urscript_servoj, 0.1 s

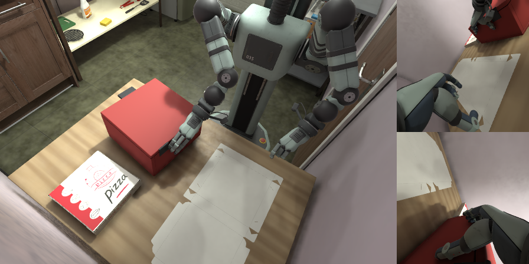R joints 127 -3 42 91 56 16 -7, 615 -84 99, 26 -33 -91, 97 7 25, 81, tips 22 -10 103, 18 89 104, 3 90 105, -10 90 102. L joints 148 -9 -35 125 -55 11 -32, 489 227 120, 15 -7 -99, -90 40 -17, 38, tips 13 -5 96, 13 -74 97, 5 -37 62, -8 -34 55. Torso joints 625. Base. Camera 1016 140 800, -55 -23 -81, -48 87 8
servoj([2.2226, -0.0555, 0.7293, 1.5895, 0.9837, 0.2795, -0.1256]) # right
rq_move(0) # right
set_thumb([0.022, -0.010, 0.103]) # right
set_index([0.018, 0.089, 0.104]) # right
set_middle([0.003, 0.090, 0.105]) # right
set_ring([-0.010, 0.090, 0.102]) # right
servoj([2.5774, -0.1599, -0.6186, 2.1819, -0.9608, 0.1839, -0.5650]) # left
rq_move(136) # left
set_thumb([0.013, -0.005, 0.096]) # left
set_index([0.013, -0.074, 0.097]) # left
set_middle([0.005, -0.037, 0.062]) # left
set_ring([-0.008, -0.034, 0.055]) # left
set_torso([0.625])
set_base([0.000, 0.000, 0.0000])

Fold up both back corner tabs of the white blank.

servoj([2.2655, 0.0521, 0.6917, 1.7200, 0.9636, 0.3367, -0.1346]) # right
set_thumb([0.006, -0.013, 0.101]) # right
set_ring([-0.011, 0.090, 0.102]) # right
servoj([2.5778, -0.1588, -0.6195, 2.1814, -0.9611, 0.1826, -0.5656]) # left
rq_move(135) # left
set_ring([-0.008, -0.034, 0.056]) # left
set_base([0.000, 0.000, -0.0004])
